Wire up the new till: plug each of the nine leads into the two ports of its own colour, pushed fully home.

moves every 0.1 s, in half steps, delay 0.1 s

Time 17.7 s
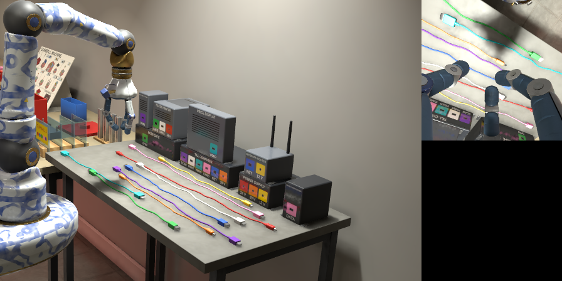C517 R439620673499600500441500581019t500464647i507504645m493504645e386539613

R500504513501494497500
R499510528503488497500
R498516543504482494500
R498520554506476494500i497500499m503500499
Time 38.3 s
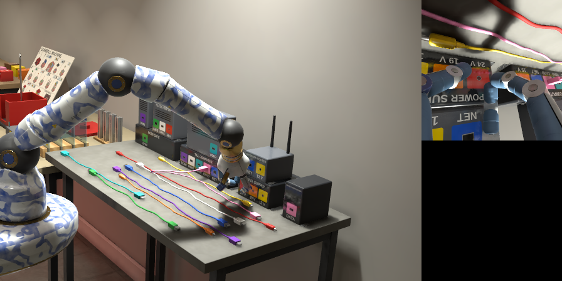C517 R529656655514576563439456566017t500464646i507503646m494502645e448572602

R503504503
R500500500
hold
hold
R499502503
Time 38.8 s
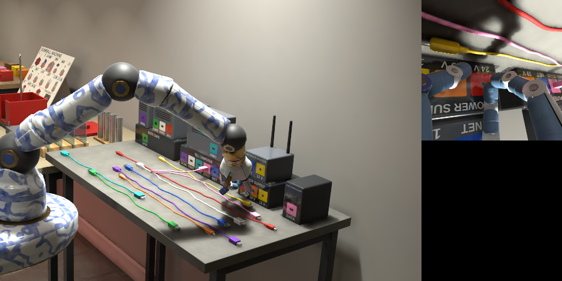C517 R530657656515576563439456567017t500464646i507503646m494502645e448572602

R498506505499500503500
R498510505
R499510503
R500510500
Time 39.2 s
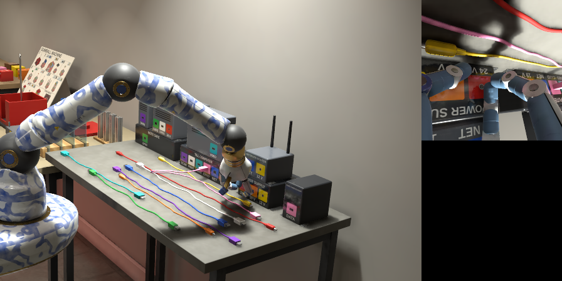C517 R530659656514577563440456567017t500464646i507503646m494502645e449573603

R500508500
R500508500
R500508500
R500506500
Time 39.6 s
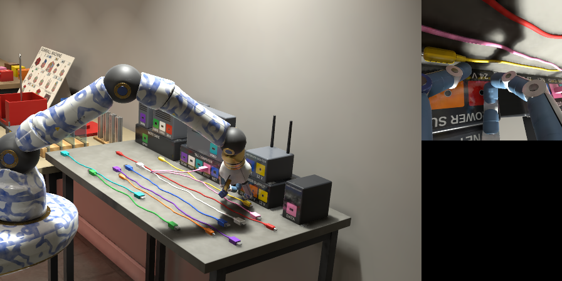C517 R530661657514576563440456567017t500464646i507503646m494502645e450574603

R500506500
R500508500
R500500500
hold
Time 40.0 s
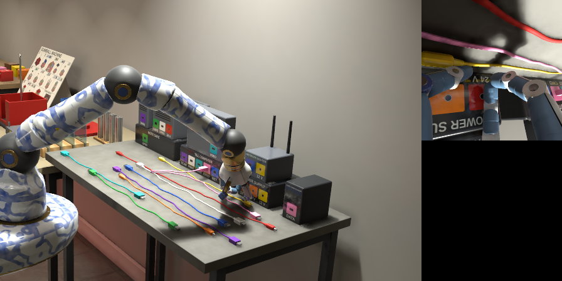C517 R530662656514577563440456567016t500466646i507503646m494502645e450574603

Rt500497501
hold
Rt500497501
hold
Rt500497501
R497500497
R491500493
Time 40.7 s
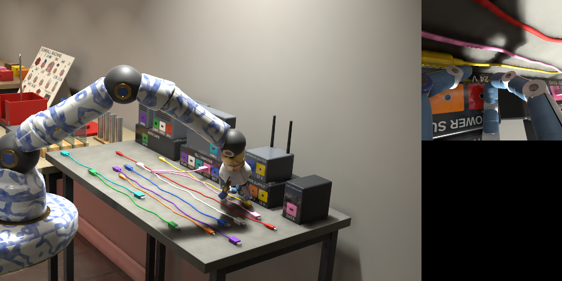C517 R529661657514577563440456567017t500465647i507503646m494502645e450574603

R485500488t500498500
R483500487t500499500
R483500489
R486500490t500500499
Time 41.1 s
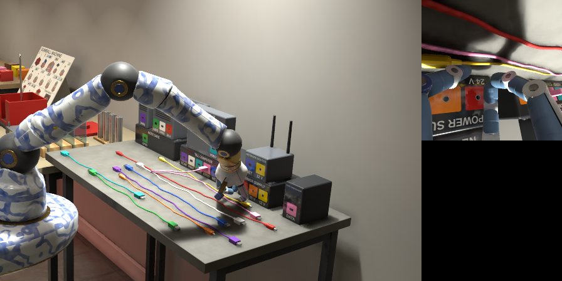C517 R526661654514576563440456567017t500464647i507503646m494502645e447571601

R491492493500502500500t500501499
R497476497499504498500t500502499
R502472499497510497500t500501500
R503484497495520498500t500499501
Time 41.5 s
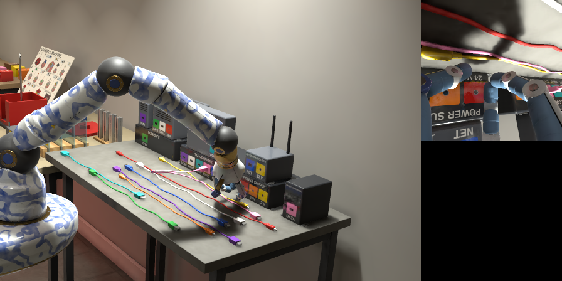C517 R525658653518577561442458570016t500466646i507503646m494502645e444567601

R505494496492528496500
R505498496490534495500
R507500495488536496500
R507500495488536496500
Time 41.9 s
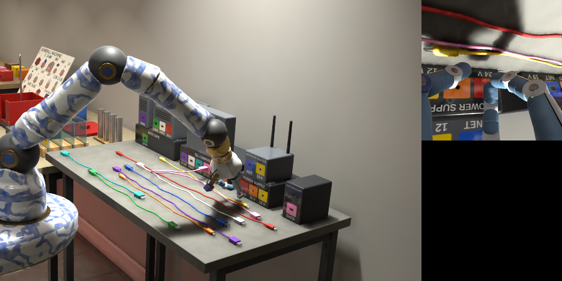C517 R527657651533580550460464584018t500464647i507503646m494502645e439561605

R507500495488536496500
R507500495489536498500
R508500497489536498500
R506502498487536500500
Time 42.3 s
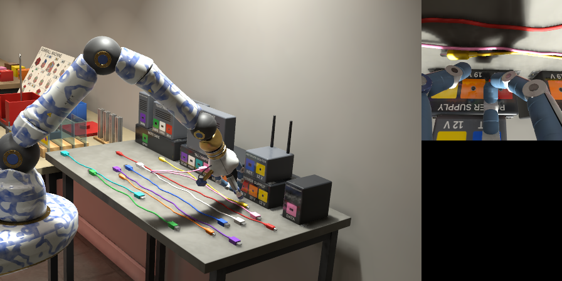C517 R529657650546583532483473595018t500464647i507503646m494502645e434558616

R507502495487536500500
R507502495487536500500
R507502495488536502500
R509504497489538504500
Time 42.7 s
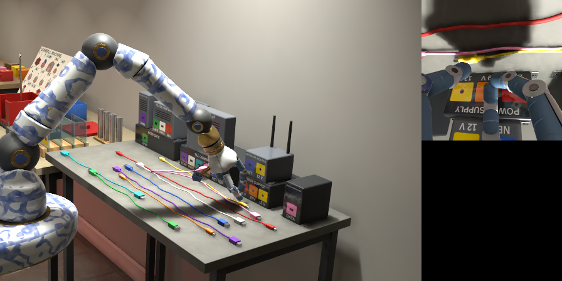C517 R531658648551585511509481598018t500464647i507503646m494502645e430559633

R509506497487538505500
R508506497487536505500e490546591
R507506495487536505500
R507506495487536507500
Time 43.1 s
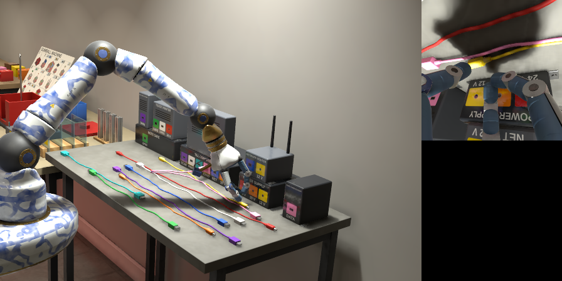C517 R532659647549587490536491593018t500464647i507503646m494502645e428568651

R506506498489534506500
R506508498491530505500
R506506498493524505500
R504504499495516504500
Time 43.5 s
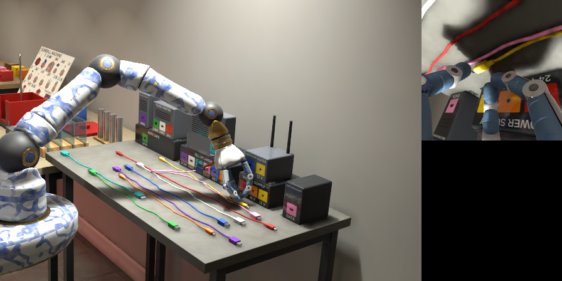C517 R533660646541587474556498583018t500464647i507503646m494502645e430578660

R500504500496510501500
hold
hold
hold
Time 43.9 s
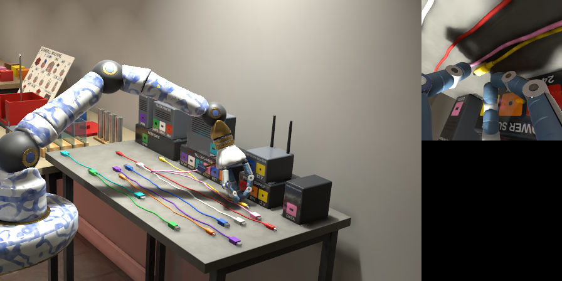C517 R533660646539587471560500580018t500464647i507503646m494502645e431581661

R504500499500496500500
R508502497499490503500
R509504497499488503500
R510506499499488503500
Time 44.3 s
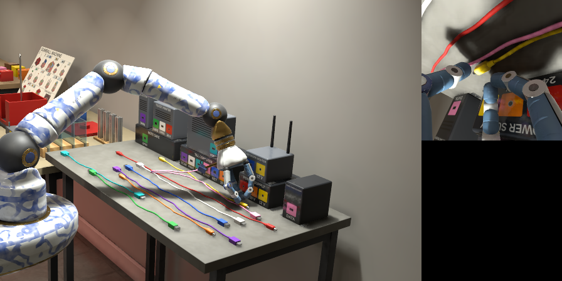C517 R535661646540588472555501584018t500464647i507503646m494502645e432580660

R506506500499490503500
R503510501
R501510502m504501499
R502512499m506502498
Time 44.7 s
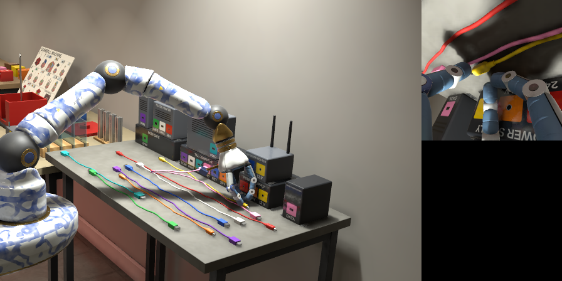C517 R535663646540588474551502586017t500464647i507503645m494501645e433581659

R500510500m507503497
R500508500m508504496
R501506502m509503496
R501508502m509503496
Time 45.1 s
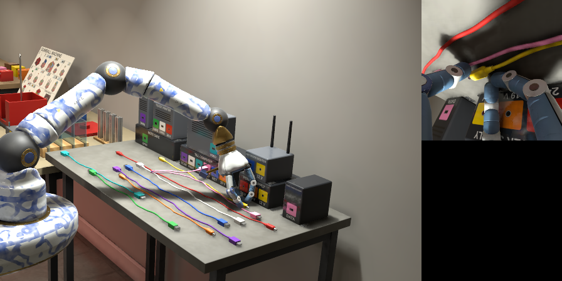C517 R535664646540588474551502586017t500464647i508503645m496502644e433581659

R500500500
Rm509504496
hold
Rm508502497
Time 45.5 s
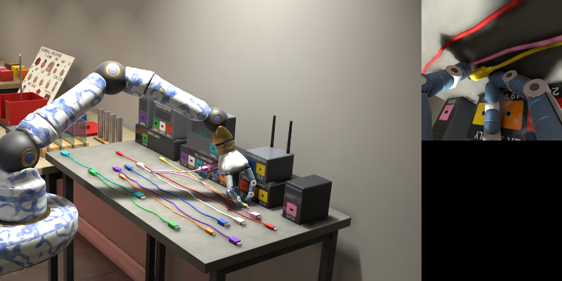C517 R535664646540588474551502586017t500464647i508503646m497503644e433581659

hold
Rm507501497
R501500502m507500497
R501496502m506500497
R501490502m506499497
R501484502m505499498
R502484499m504500498
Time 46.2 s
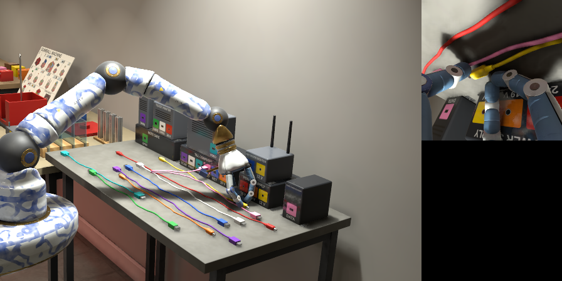C517 R535663646540588474551502586017t500464647i509503646m497502644e433580659

R502486499m503500498
R502490499m503501498
R500494500m502502498
hold
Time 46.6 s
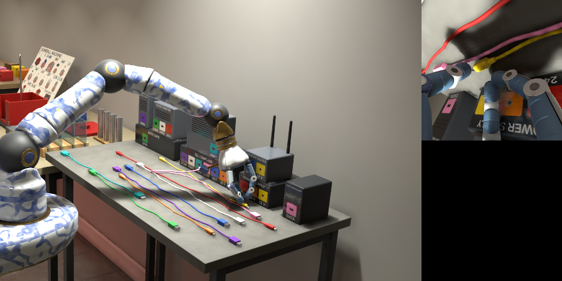C517 R535660646540588474551502586017t500464647i509503646m497501644e433579658

Rm501503499
Rm501504499
Rt500504500m502504500
R503498501m502504501
Rm502504502
hold
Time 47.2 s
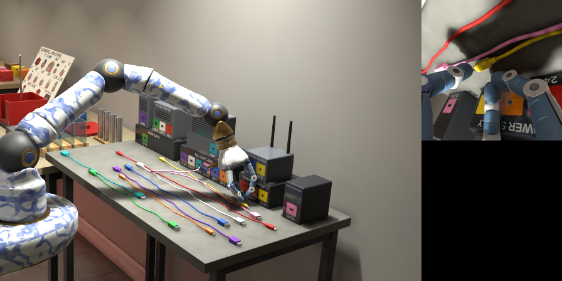C517 R535660646540588474551502586015t500467647i508503646m496502644e433579658

Rm503504501
Rm504503499
Rm505501497
Rm505500495
Rm505499494
Rm505499494
hold
Rm503502499
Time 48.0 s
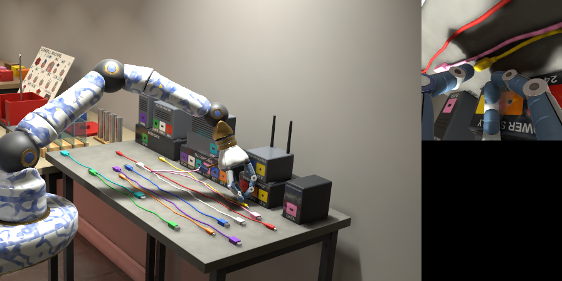C517 R535660646540588474551502586013t500468647i509502646m498500641e433579658

Rm501504502
R503498501498496501500m500505505
R501502502494490502500m500506505
R499504503491482503500m499507505
R498506505491480503500m501507502
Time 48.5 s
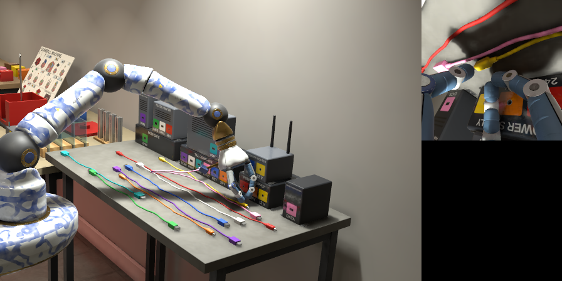C517 R535661646541587474547504588015t500468647i508503646m495503646e433579658

R498506505492482503500m503505499
R499510504494488502500m505503495
R500498500502506499500m502504496
R503496501m501504496
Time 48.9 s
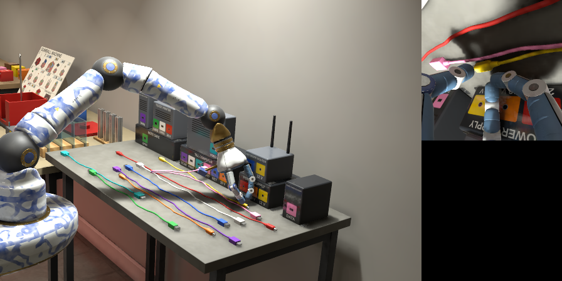C517 R535661646543587475540507591015t500468647i508502645m495504645e432578658

Rm502502495
Rm503501495
Rm502500497
Rm500500501
R505496502499498503500m498501505
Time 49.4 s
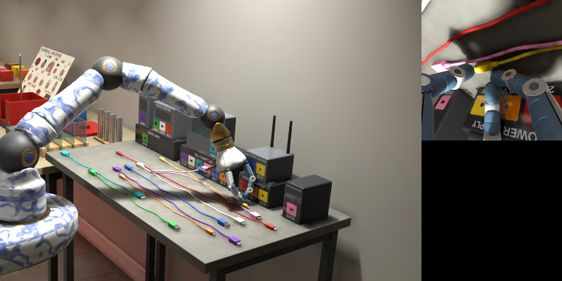C517 R535661646543587475541506591014t500468647i509502646m498502641e431578658

R507496502496494506500m500500504
R505498502496492506500m500502504
R503502501m499505504
R503506501499498503500m499508503
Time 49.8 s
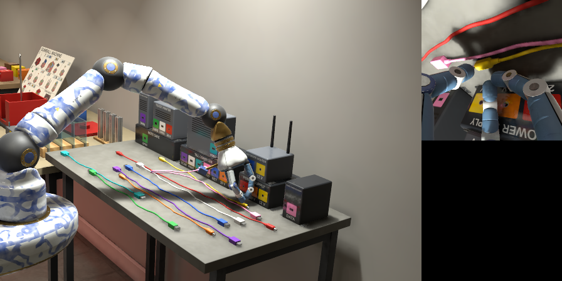C517 R535661646542587475538509592014t500468647i508503646m496499646e432578657

R503508501m501510500
R501508502m502511497
R501508504m499513498
R504510505m499513498
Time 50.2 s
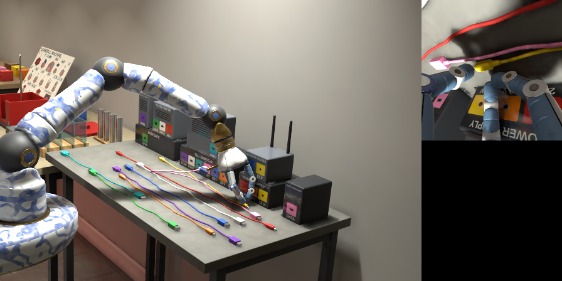C517 R535662645542587475537508592015t500468647i507503646m495503646e432578657

R503500503m501511497
R506498504m502509497
Rm503505498
Rm502502501
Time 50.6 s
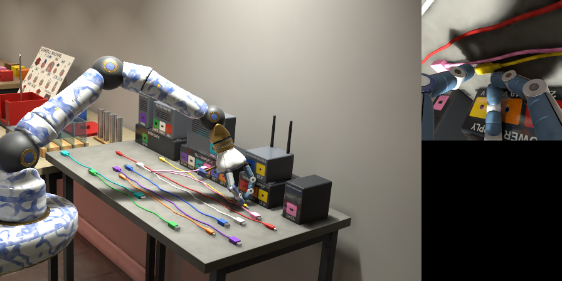C517 R534662645543587475537508592015t500468647i508502646m497505642e432577657

Rm500500503
Rm500498504
R505498507m499498504
R504494505m499499503
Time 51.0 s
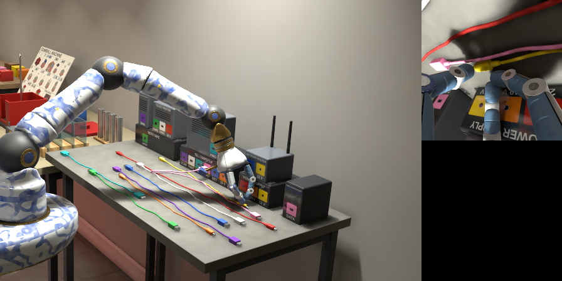C517 R535661646542587475537508592015t500468647i508502646m496501645e432577657

R503490503m501502500
R501484502m502504497
R501484502m499510498
R503486501m497514499
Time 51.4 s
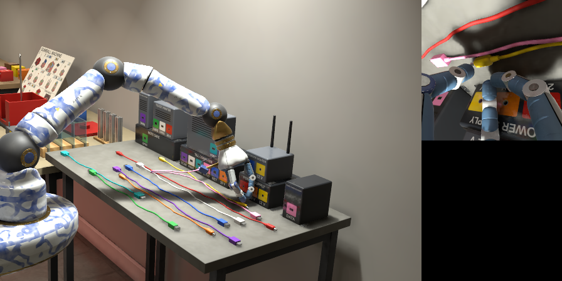C517 R535659646542587475537509592014t500468647i507503645m495499646e432577657

R503490503m497516499
R506492504m498517498
R506494506
Rm497514501
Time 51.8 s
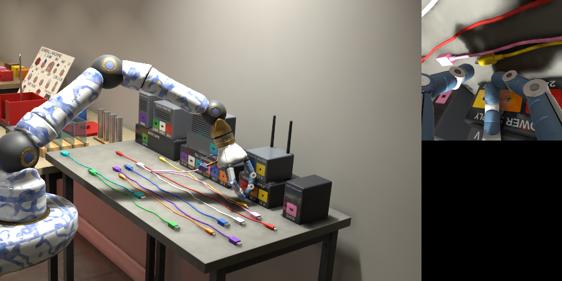C517 R535658645542587475537509592015t500468647i509503646m498504641e432576656

Rm494512505
R505494509501500502500m493509507
R502494506504500499500m495504506
R499498503506504498500m495500505
